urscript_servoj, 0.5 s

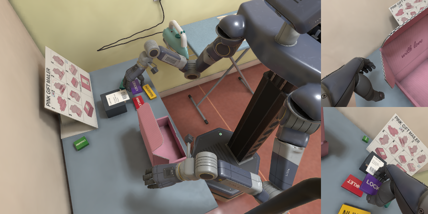R joints 57 35 -36 103 31 -92 -7, 494 -360 105, 1 0 -100, 100 -1 1, 50, tips 15 14 124, 21 79 126, 4 79 125, -13 79 122, -28 76 109. L joints 44 49 -59 101 42 -72 20, 560 136 143, 13 -21 -97, -95 26 -18, 75, tips 14 -2 125, 21 -92 125, 4 -92 125, -13 -92 122, -27 -90 109. Torso joints 544. Base. Camera 629 385 954, -20 -55 -81, -92 38 -3
servoj([0.9885, 0.6050, -0.6302, 1.7949, 0.5347, -1.6043, -0.1181]) # right
rq_move(122) # right
set_thumb([0.015, 0.014, 0.124]) # right
set_index([0.021, 0.079, 0.126]) # right
set_middle([0.004, 0.079, 0.125]) # right
set_ring([-0.013, 0.079, 0.122]) # right
set_little([-0.028, 0.076, 0.109]) # right
servoj([0.7681, 0.8527, -1.0333, 1.7618, 0.7387, -1.2611, 0.3513]) # left
rq_move(56) # left
set_thumb([0.014, -0.002, 0.125]) # left
set_index([0.021, -0.092, 0.125]) # left
set_middle([0.004, -0.092, 0.125]) # left
set_ring([-0.013, -0.092, 0.122]) # left
set_little([-0.027, -0.090, 0.109]) # left
set_torso([0.544])
set_base([0.000, 0.000, 0.0000])

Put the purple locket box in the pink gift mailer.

servoj([0.8820, 0.3934, -0.7707, 2.1368, 0.2792, -1.7450, 0.1358]) # right
rq_move(161) # right
set_thumb([0.015, 0.026, 0.123]) # right
set_index([0.021, 0.073, 0.125]) # right
set_middle([0.004, 0.076, 0.124]) # right
set_ring([-0.012, 0.076, 0.121]) # right
servoj([0.7671, 0.8541, -1.0323, 1.7608, 0.7399, -1.2615, 0.3520]) # left
set_thumb([0.015, -0.002, 0.125]) # left
set_middle([0.004, -0.091, 0.125]) # left
set_little([-0.027, -0.093, 0.108]) # left
